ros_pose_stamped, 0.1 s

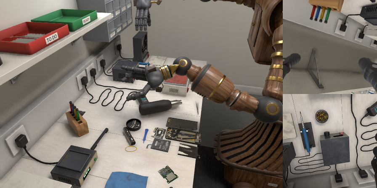R 704 29 1072, -7 12 -99, 3 99 12, 126, tips 0 -75 145, 23 74 147, 0 74 147, -23 74 147. L 647 499 955, 85 43 -31, -50 84 -22, 88, tips 0 54 145, 23 -103 129, 0 -52 146, -23 -103 129. Camera 370 1184 1402, 26 -80 -54, -96 -29 -3
right_pose: {position: {x: 0.7038, y: 0.0292, z: 1.0716}, orientation: {x: -0.015, y: -0.997, z: -0.058, w: 0.037}}
right_gripper: {position: 0.1261}
right_thumb: {thumb_x: 0.0000, thumb_y: -0.0753, thumb_z: 0.1451}
right_index: {index_x: 0.0230, index_y: 0.0736, index_z: 0.1467}
right_middle: {middle_x: 0.0000, middle_y: 0.0736, middle_z: 0.1467}
right_ring: {ring_x: -0.0230, ring_y: 0.0736, ring_z: 0.1467}
left_pose: {position: {x: 0.6465, y: 0.4992, z: 0.9548}, orientation: {x: -0.277, y: 0.760, z: 0.070, w: 0.584}}
left_gripper: {position: 0.0885}
left_thumb: {thumb_x: 0.0000, thumb_y: 0.0537, thumb_z: 0.1446}
left_index: {index_x: 0.0230, index_y: -0.1027, index_z: 0.1291}
left_middle: {middle_x: 0.0000, middle_y: -0.0525, middle_z: 0.1465}
left_ring: {ring_x: -0.0230, ring_y: -0.1027, ring_z: 0.1291}

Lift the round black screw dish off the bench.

right_pose: {position: {x: 0.7040, y: 0.0291, z: 1.0714}, orientation: {x: -0.015, y: -0.997, z: -0.059, w: 0.037}}
left_pose: {position: {x: 0.6497, y: 0.4952, z: 0.9452}, orientation: {x: -0.405, y: 0.755, z: 0.063, w: 0.513}}
left_gripper: {position: 0.0890}
left_thumb: {thumb_x: 0.0000, thumb_y: 0.0538, thumb_z: 0.1445}
left_index: {index_x: 0.0230, index_y: -0.1049, index_z: 0.1269}
left_middle: {middle_x: 0.0000, middle_y: -0.0526, middle_z: 0.1463}
left_ring: {ring_x: -0.0230, ring_y: -0.1049, ring_z: 0.1269}
